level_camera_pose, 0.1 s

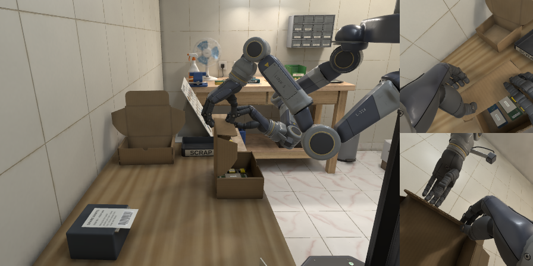R 102 282 943, -98 20 -5, -20 -98 0, 0, tips 16 41 124, 22 53 125, 5 55 125, -13 53 121, -27 50 109. L 67 250 854, 10 99 8, 99 -9 -9, 47, tips 15 -16 124, 21 -78 126, 4 -78 125, -13 -78 121, -27 -80 109. Base. Camera 1289, 0 32 95, 100 1 0
R526570486402520495480402500000t500500500i500500500m500500500r500500500l500500500 L517562463510599508599491491047t500500500i500500500m500500500r500500500l500500500 B500500500

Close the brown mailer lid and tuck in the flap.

R525572486403523495477403500000t504538478i497480490m500485492r501494497 L516567472512599506599488499047i500501499
